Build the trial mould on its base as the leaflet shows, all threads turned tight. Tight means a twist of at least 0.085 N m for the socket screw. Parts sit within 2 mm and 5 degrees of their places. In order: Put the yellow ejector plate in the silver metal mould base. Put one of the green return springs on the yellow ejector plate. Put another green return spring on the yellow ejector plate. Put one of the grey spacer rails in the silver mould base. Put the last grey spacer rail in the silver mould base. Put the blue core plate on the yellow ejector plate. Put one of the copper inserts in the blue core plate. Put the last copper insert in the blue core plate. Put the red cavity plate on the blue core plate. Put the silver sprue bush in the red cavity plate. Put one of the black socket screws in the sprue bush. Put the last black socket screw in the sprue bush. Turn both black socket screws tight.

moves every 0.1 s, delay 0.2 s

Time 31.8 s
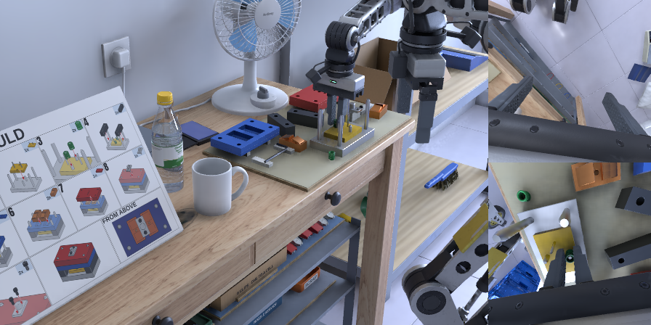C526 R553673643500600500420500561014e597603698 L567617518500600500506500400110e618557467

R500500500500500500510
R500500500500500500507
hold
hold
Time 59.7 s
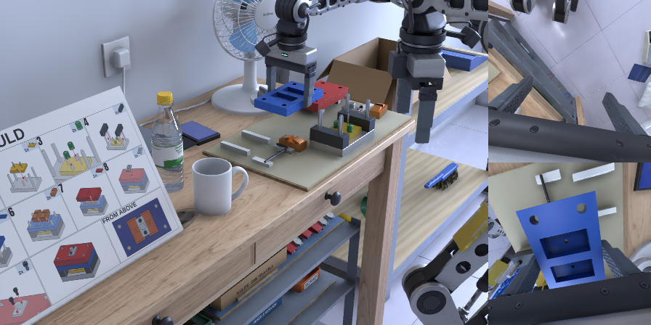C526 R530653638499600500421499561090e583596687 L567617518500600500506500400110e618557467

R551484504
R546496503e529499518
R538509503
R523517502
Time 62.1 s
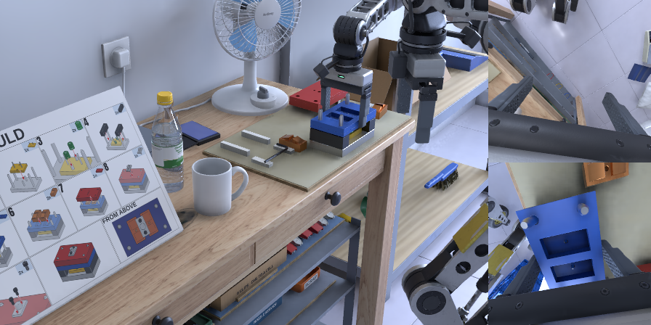C526 R557669641500600500421500561090e598602699 L567617518500600500506500400110e618558467

R500500500500501500510
R500500500500501500508
hold
hold
hold
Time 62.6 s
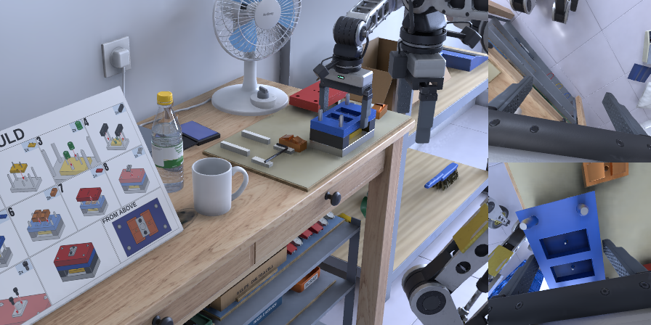C526 R557669641500600500421500562098e598602699 L567617518500600500506500400110e618558467

hold
R501489500
R499477499
R488467497
R476465494500499500472e483486490
R462474490e472485482
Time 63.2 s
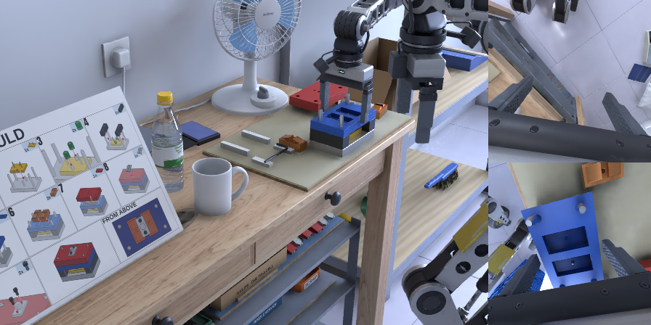C526 R556662641500600500421500562098e598600698 L567617518500600500506500400110e618558467

R452487488500499500500
R449501488
R453513488500499500500
R468530492
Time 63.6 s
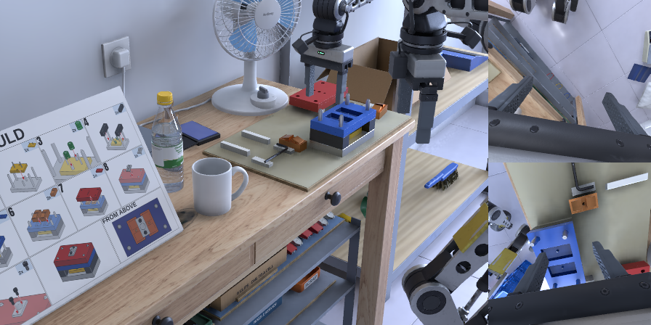C526 R539653636500600500421500561070e584596689 L567617518500600500506500400110e618557467

R483542496
R494538500
R499526500
R500513500
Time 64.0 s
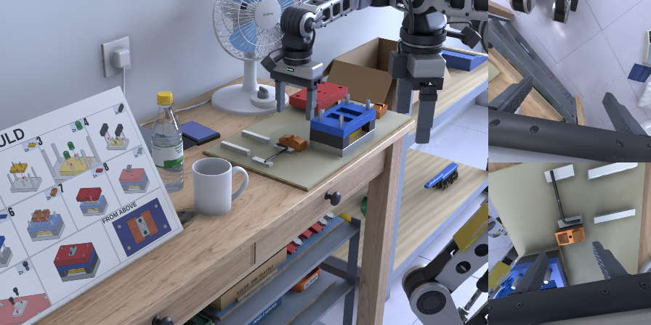C526 R527666633501600500420501560070e577602683 L567617518500600500506500400110e618557467

R500505500
hold
hold
R501507500
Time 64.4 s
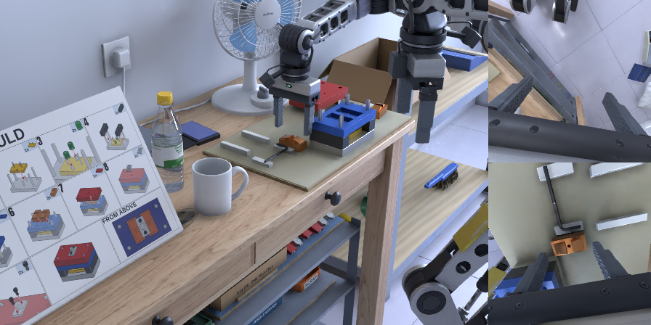C526 R527671633500600500420500560070e577603682 L567617518500600500506500400110e618557467

R501514500
R501516500
R500513500
R500508500
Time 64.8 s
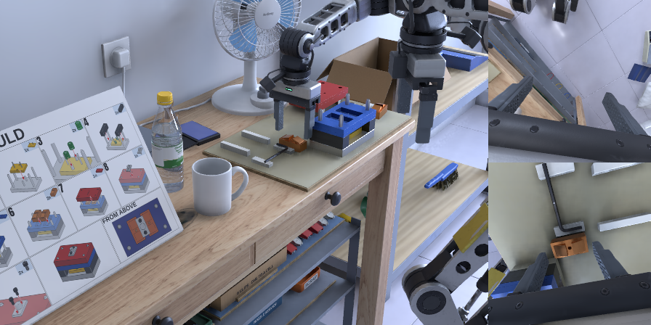C526 R527675633500600500420500560070e577605682 L567617518500600500506500400110e618557467

R500504500
hold
hold
R500500500500500500460
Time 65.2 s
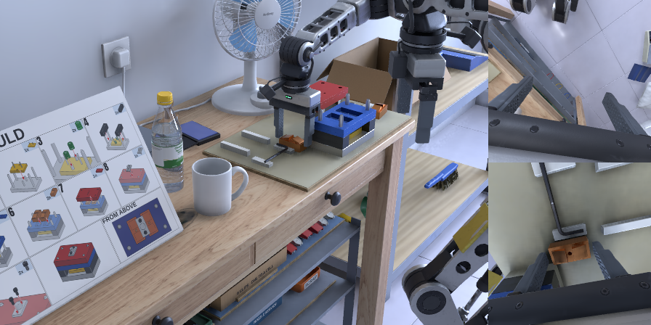C526 R527678633500600500420500560070e577606682 L567617518500600500506500400110e618557467

R500500500500500500460
R500500500500500500460
R500500500500500500490
R500500500500500500490
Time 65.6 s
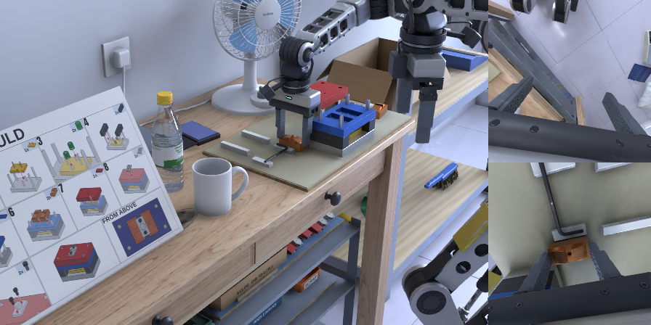C526 R527678633500600500420500560060e577606682 L567617518500600500506500400110e618557467

R500500500500500500490
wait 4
R500488500e500491501
R500475500
R499459500
R502448500
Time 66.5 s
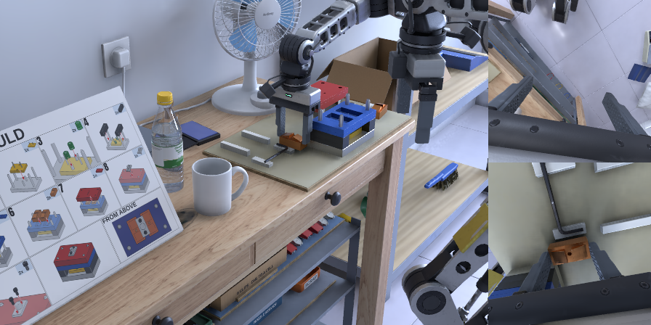C526 R527673633500600500420500560060e577603682 L567617518500600500506500400110e618558467

R509446501500500499500
R520452502501501498500
R536469504502501497500
R549488506502500495500
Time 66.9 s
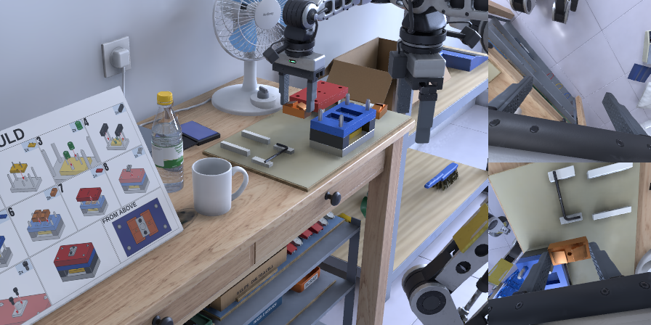C526 R531652633501600500420501561060e580595685 L567617518500600500506500400110e618558467

R551507506502500495500e522500518
R543518505502501496500
R526522502501501497500
R510520501
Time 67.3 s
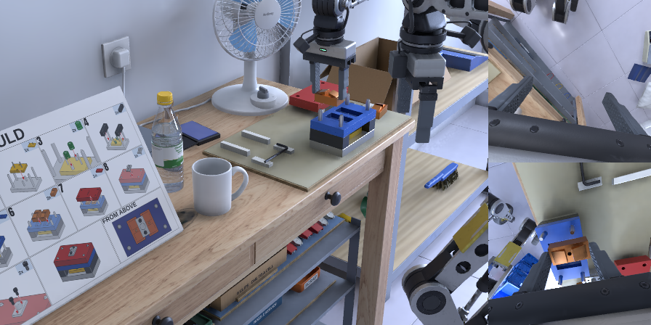C526 R551653636507600504421503561060e589595693 L567617518500600500506500400110e618557467

R502512500
hold
hold
hold
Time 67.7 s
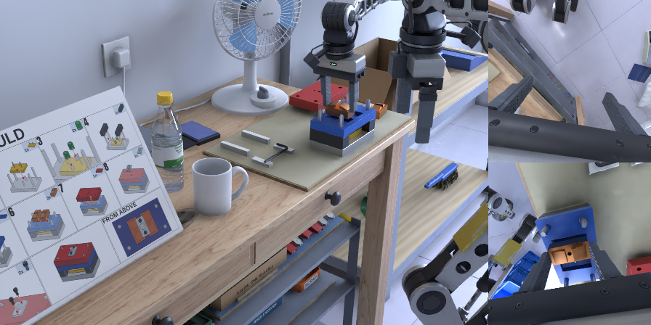C526 R554658636508600504421504561060e590598693 L567617518500600500506500400110e618557467

R499500500
R499502500
R500504500500499500500
R500504500
R499502500
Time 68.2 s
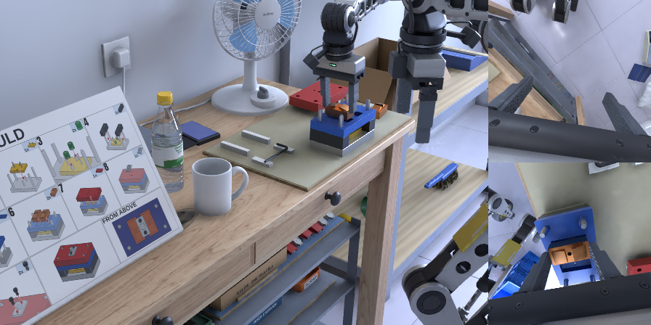C526 R553660636508600504421504561060e590598693 L567617518500600500506500400110e618557467

R498500500
R499501500499500502500
R500502500497500505500
R501503500497500507500
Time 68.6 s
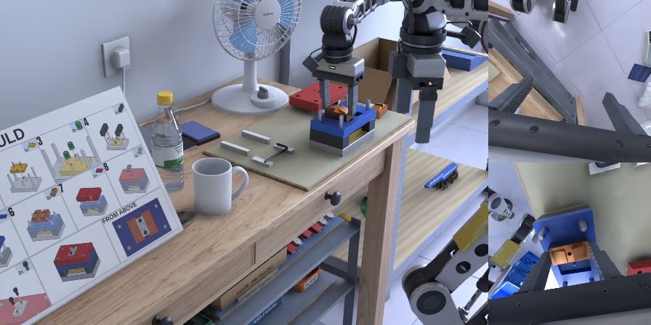C526 R553661636507600503421504561060e590598694 L567617518500600500506500400110e618557467

R501503500498500505500
R501504500499500502500
R500504500
R500503500
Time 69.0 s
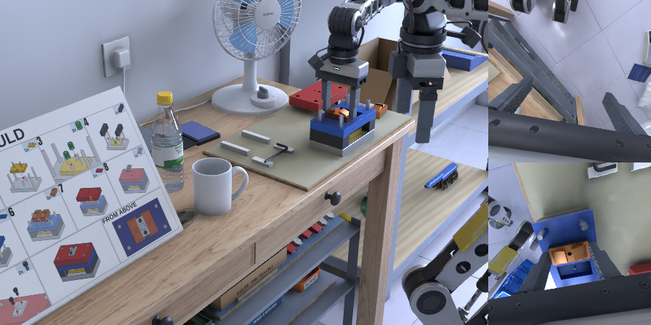C526 R553663636500600500421500561060e593600696 L567617518500600500506500400110e618557467

hold
hold
R500499500500500501500
hold
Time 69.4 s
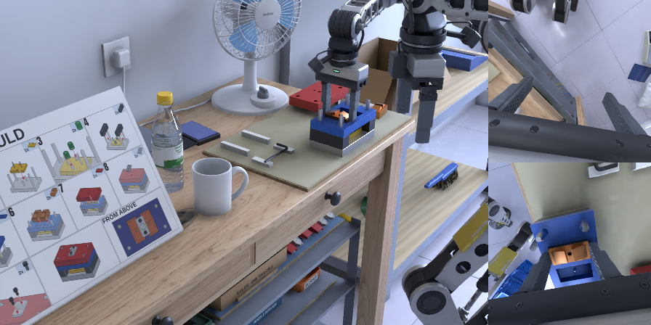C526 R553664637500600500421500561060e593600696 L567617518500600500506500400110e618557467

hold
R501500500500500500510
R501500500500500500508
hold
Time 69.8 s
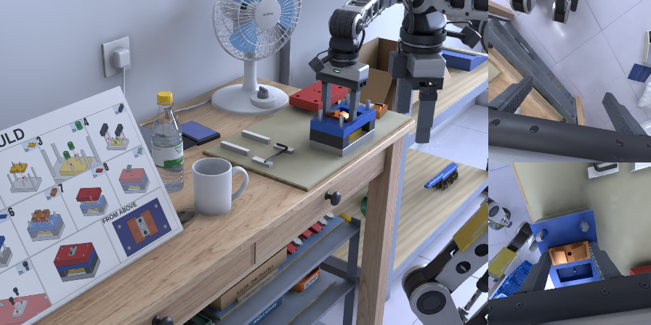C526 R553664636499600500421500561061e594600696 L567617518500600500506500400110e618557467

hold
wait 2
R500490501500501500508
R502480503500503500500
R508475511500510500500
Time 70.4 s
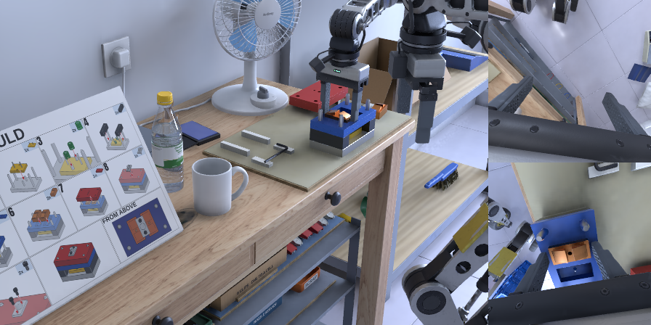C526 R554663637500600500421500561068e594600696 L567617518500600500506500400110e618557467

R514477520500518500500
R520487528500525499500
R523497533500529499500
R524501535500531500500
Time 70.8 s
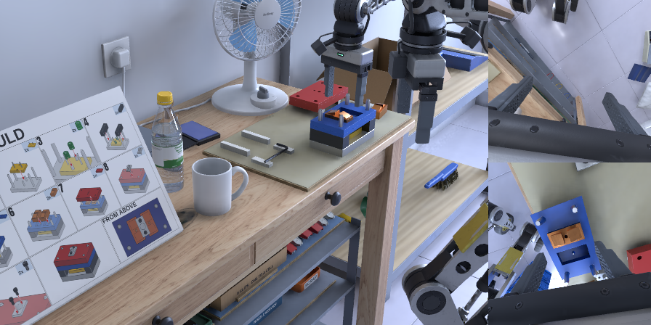C526 R557654641499600500431499572076e600598699 L567617518500600500506500400110e618557467

R524502534500531500500
R524502534500531499500
R523502534500530499500
R524502534501530500500
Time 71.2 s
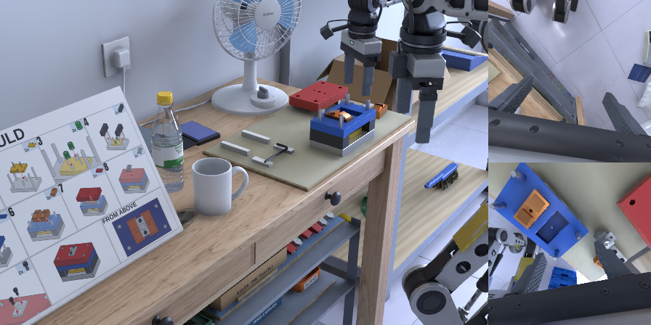C526 R568654658500600499475500597076e624603707 L567617518500600500506500400110e618557467

R524503534501530500500e544512497
R524507534500530500500
R522514533500529499500
R517526525500522499500
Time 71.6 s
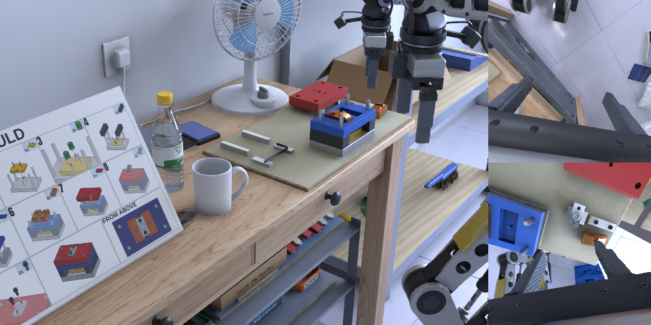C526 R578655673499600500521500598076e644608706 L567617518500600500506500400110e618557467

R510536515501513500500e517503495
R505532507501506500500
R502522502
R500511500
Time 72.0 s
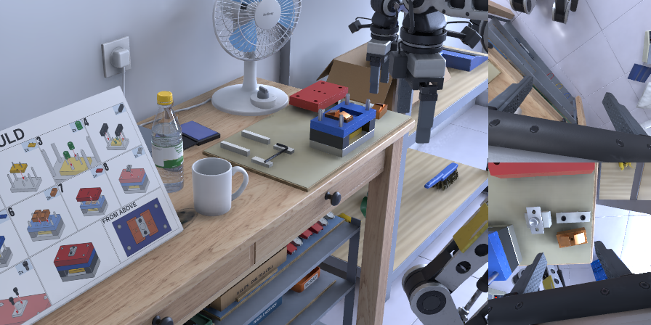C526 R585667682500600500548500588076e653609704 L567617518500600500506500400110e618557467

hold
hold
R500500500
R500501500
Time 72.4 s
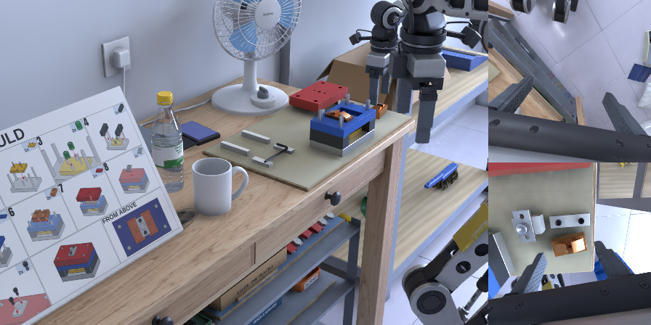C526 R585671683500600500548500588076e653609704 L567617518500600500506500400110e618557467

R500507500
R501514499
R501516499
R500514500
R500509500
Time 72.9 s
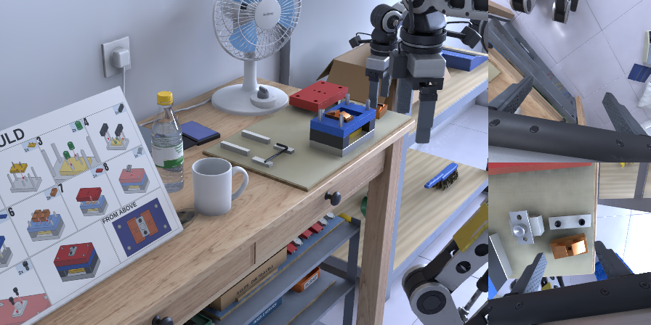C526 R585675682500600500548500588076e652608705 L567617518500600500506500400110e618557467

hold
hold
R500500500500500500460
R500500500500500500460
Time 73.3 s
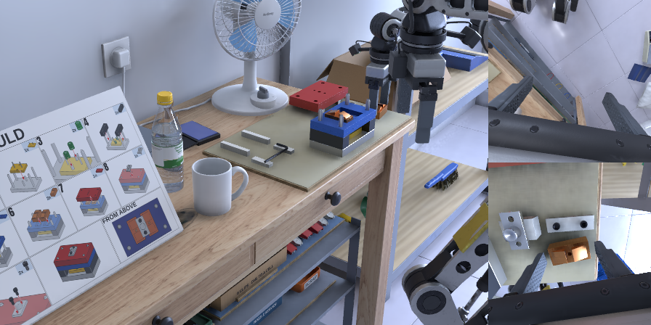C526 R585678682500600500548500588076e651608705 L567617518500600500506500400110e618557467

R500500500500500500460
R500500500500501500490
R500500500500500500490
R500500500500500500490
hold
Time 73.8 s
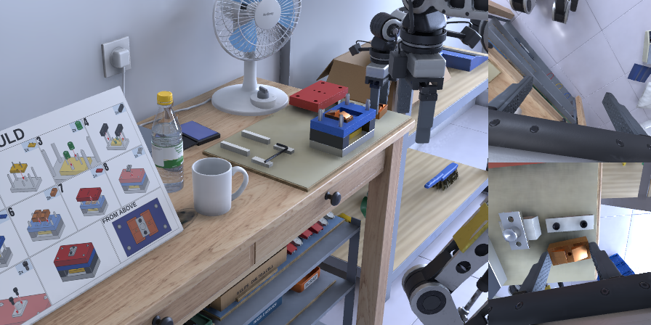C526 R585678682500600500548500588060e651608705 L567617518500600500506500400110e618557467

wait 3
R500490500
R499477499500499500500e505503499
R496464495499494500500e502505500
R492457489499487500500e492504502
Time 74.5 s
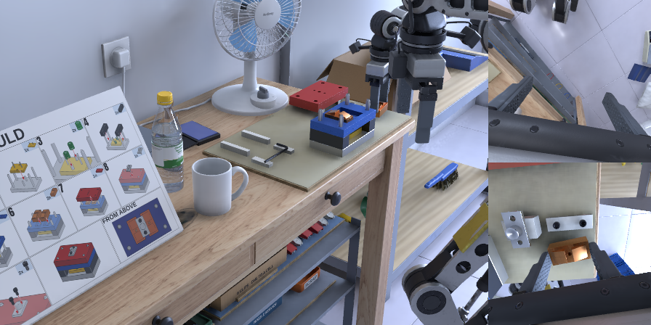C526 R585674682500600500548500588060e652608705 L567617518500600500506500400110e618557467

R487462481499479501500
R483471475498473501500
R481480472498470501500
R480484472498469501500
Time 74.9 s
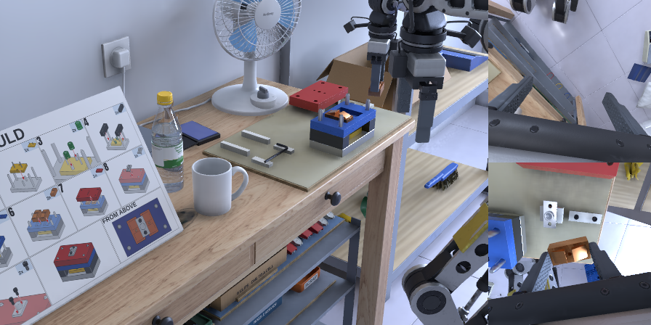C526 R580659675500600498521502598060e645608706 L567617518500600500506500400110e618557467

R481486472498469502500
R481485472498469502500
R481485472498469502500
R480486472498469503500
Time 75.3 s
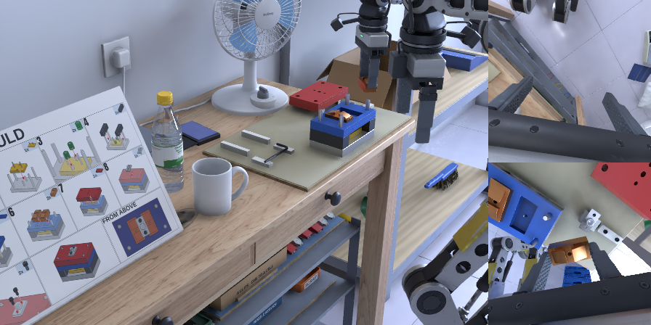C526 R572652662499600495474505596060e630604707 L567617518500600500506500400110e618557467

R480489472498469503500
R482494473498470503500
R485509477499475503500
R489524483499482502500
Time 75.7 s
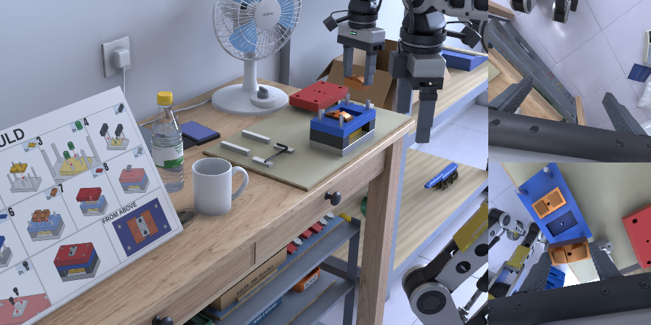C526 R563648650499600492433505574060e615600705 L567617518500600500506500400110e618557467

R494527491499490501500
R498521498e498500498
R500511500
hold
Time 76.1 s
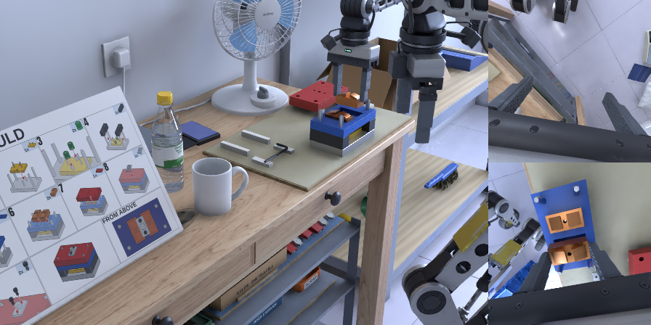C526 R560658645498600490421505561060e610601704 L567617518500600500506500400110e618557467

hold
hold
R501500501
R501501501
R500503501
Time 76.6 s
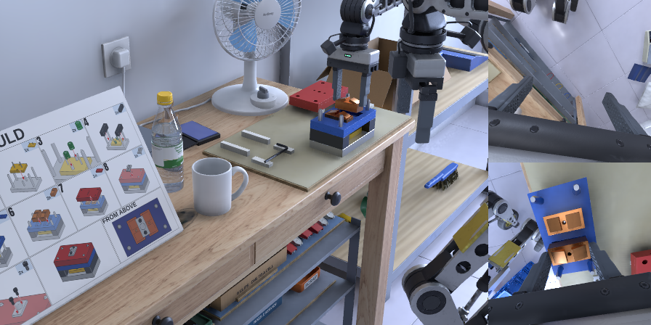C526 R560659645498600490421504561060e610601704 L567617518500600500506500400110e618557467

R500504500
R500502500
R500500501
R500500501502500500500
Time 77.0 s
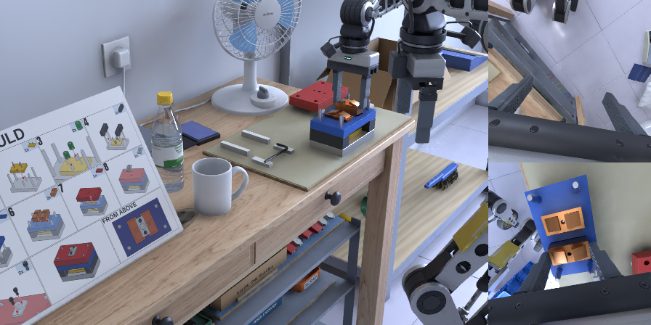C526 R560661646498600490421504561060e610601704 L567617518500600500506500400110e618557467

R500502500506500499500
R500504500508500498500
R500504500505500499500
R500504500502500500500
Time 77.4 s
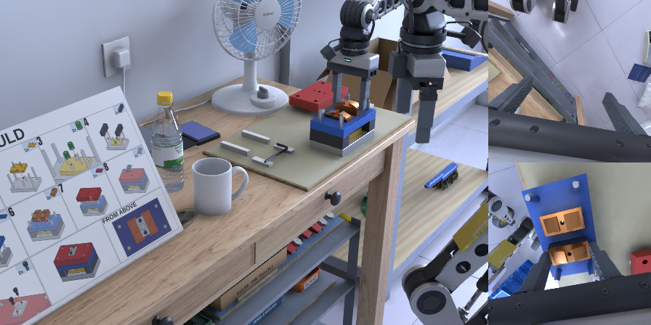C526 R560662646499600498421501561060e606601702 L567617518500600500506500400110e618557467

R500504500501500500500
R500503500
hold
hold
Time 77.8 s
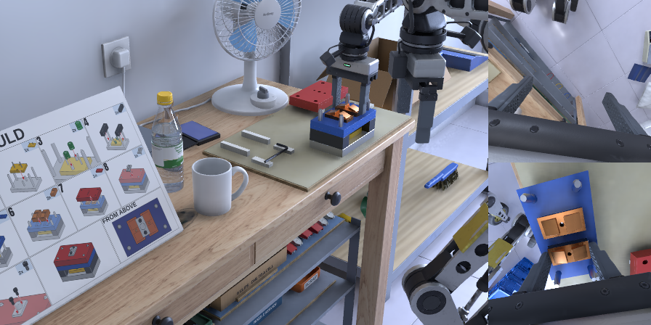C526 R560664645500600500421500561060e605601702 L567617518500600500506500400110e618557467

R500500500500500500510
R500500500500500500508
hold
hold
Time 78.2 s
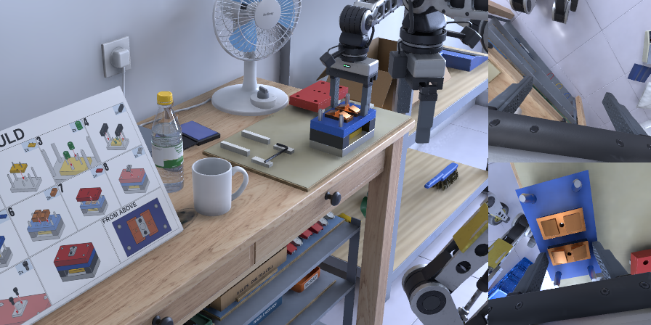C526 R560664645499600500421500561068e605601702 L567617518500600500506500400110e618557467

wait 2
R501491500
R501481503
R498475514
R495476527500500500538
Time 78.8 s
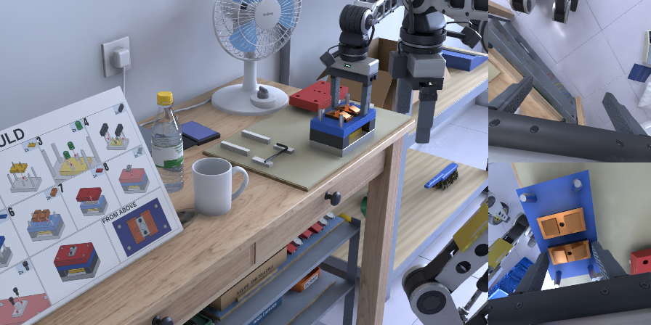C526 R560661646500600499421500561068e606600702 L567617518500600500506500400110e618557467

R492486539
R491496545
R491501548
R491502548501500499500
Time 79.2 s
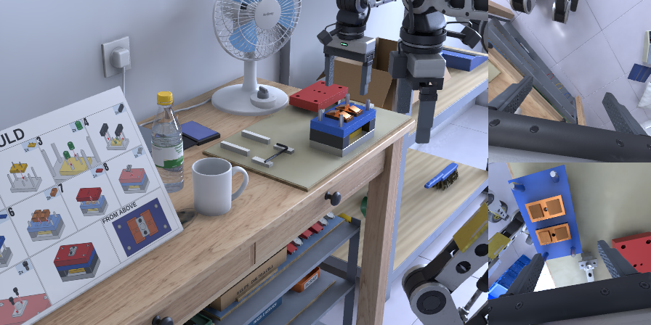C526 R558653659499600499421500561106e615601705 L567617518500600500506500400110e618557467

R492502547
R493503546
R494505545
R494510542
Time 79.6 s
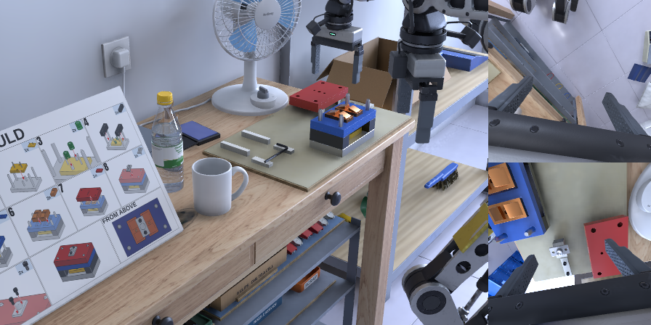C526 R554654679500600500421501561106e621602706 L567617518500600500506500400110e618557467

R494522533
R493532523
R491529514
R489521508
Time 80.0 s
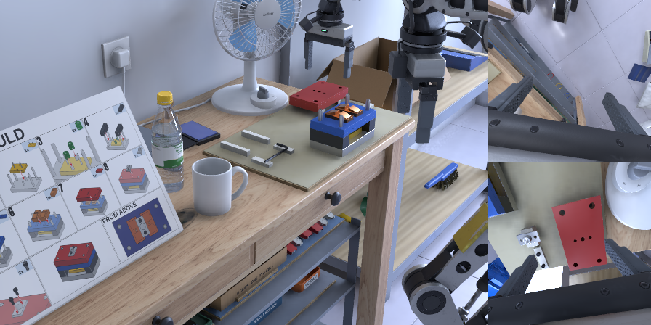C526 R551661695501600500421501561106e621603706 L567617518500600500506500400110e618557467

R493511504
hold
hold
hold
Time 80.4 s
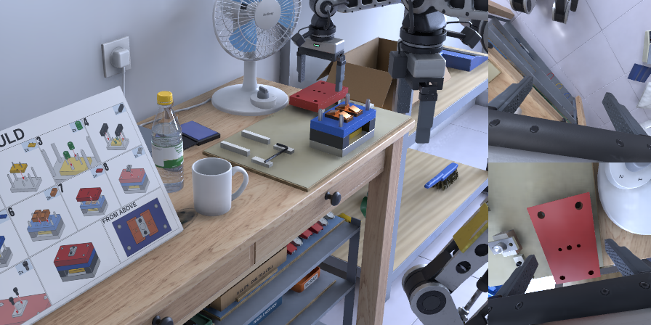C526 R547669699500600500421500561106e618604706 L567617518500600500506500400110e618557467

R500509499
R500518499
R500520499
R500517499
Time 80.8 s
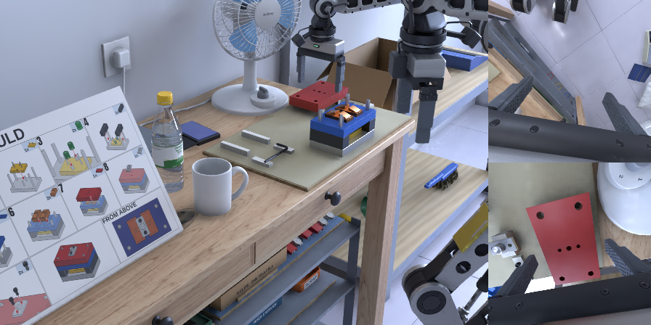C526 R548671698500600500421500561106e618604706 L567617518500600500506500400110e618557467

R500511500
hold
R500501500
R500500500500500500460
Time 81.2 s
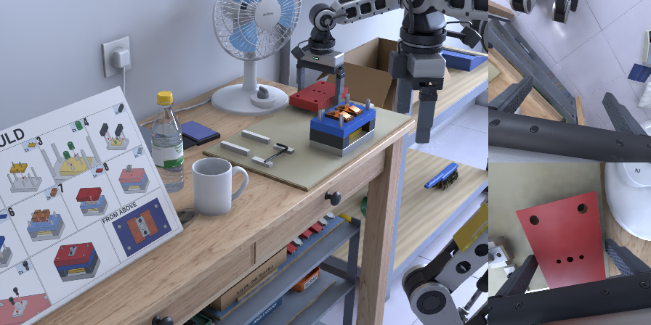C526 R548678698500600500421500561106e617605706 L567617518500600500506500400110e618557467

R500500500500500500460
R500500500500500500460
R500500500500500500490
R500500500500500500490
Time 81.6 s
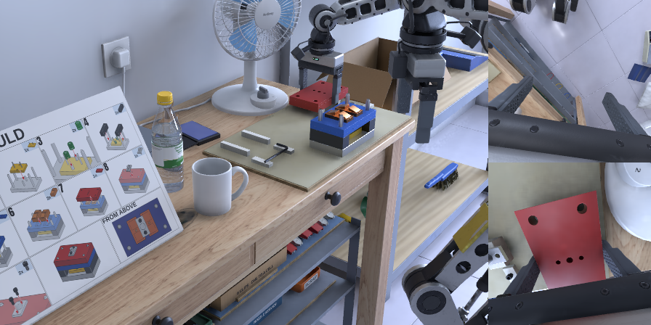C526 R548678698500600500421500561090e617605706 L567617518500600500506500400110e618557467

R500500500500500500490
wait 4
R501489499
R502477497
R501463489
R502455479
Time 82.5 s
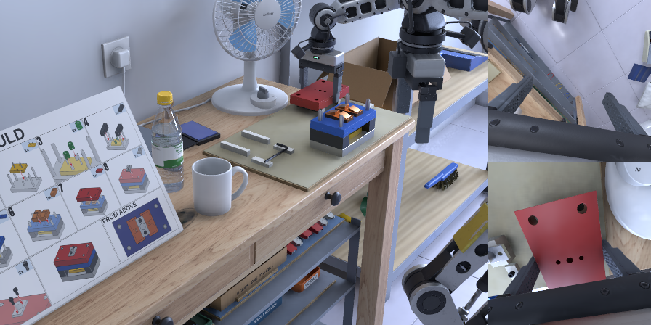C526 R548674698501600500421500561090e618604706 L567617518500600500506500400110e618557467

R504460466
R506470456
R506478450
R506480448
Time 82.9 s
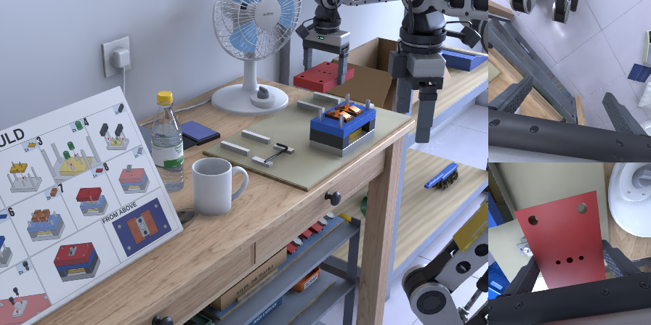C526 R550658685500600500421500561090e619603706 L567617518500600500506500400110e618557467

R507481448
R507481449
R508482449e476492492
R507484449e473490491
